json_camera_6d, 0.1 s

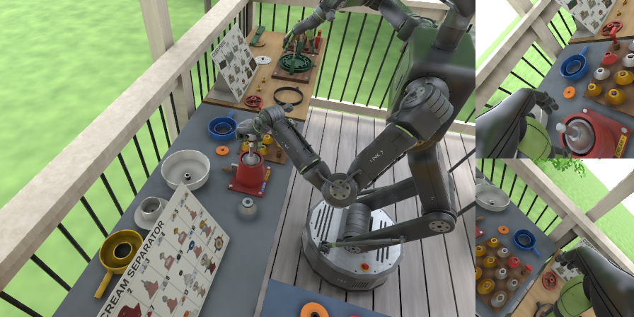R 258 -452 1229, 2 70 71, -99 -9 11, 96, tips 15 -12 123, 21 106 124, 4 106 125, -13 107 122, -28 104 102. L 48 -58 1103, 0 69 73, 66 54 -52, 64, tips 15 -7 124, 24 -86 125, 6 -87 125, -10 -40 66, -22 -39 59. Base. Camera 964, -1 -69 -72
{"right": {"position": [0.258, -0.452, 1.229], "rotation": [-0.138, 0.710, -0.691, -0.990, -0.087, 0.108], "gripper": 0.096, "thumb": [0.015, -0.012, 0.123], "index": [0.021, 0.106, 0.124], "middle": [0.004, 0.106, 0.125], "ring": [-0.013, 0.107, 0.122], "little": [-0.028, 0.104, 0.102]}, "left": {"position": [0.048, -0.058, 1.103], "rotation": [0.753, -0.481, 0.450, 0.659, 0.545, -0.519], "gripper": 0.064, "thumb": [0.015, -0.007, 0.124], "index": [0.024, -0.086, 0.125], "middle": [0.006, -0.087, 0.125], "ring": [-0.010, -0.040, 0.066], "little": [-0.022, -0.039, 0.059]}, "base": [0.000, 0.000, 0.000]}

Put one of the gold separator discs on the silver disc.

{"right": {"position": [0.258, -0.452, 1.229], "rotation": [-0.138, 0.710, -0.691, -0.990, -0.087, 0.108], "gripper": 0.096, "thumb": [0.015, -0.012, 0.123], "index": [0.021, 0.106, 0.124], "middle": [0.004, 0.106, 0.125], "ring": [-0.013, 0.107, 0.122], "little": [-0.028, 0.104, 0.102]}, "left": {"position": [0.051, -0.083, 1.089], "rotation": [0.758, -0.476, 0.445, 0.652, 0.548, -0.524], "gripper": 0.064, "thumb": [0.015, -0.007, 0.124], "index": [0.024, -0.087, 0.125], "middle": [0.006, -0.086, 0.125], "ring": [-0.010, -0.040, 0.065], "little": [-0.021, -0.039, 0.059]}, "base": [0.000, 0.000, 0.000]}
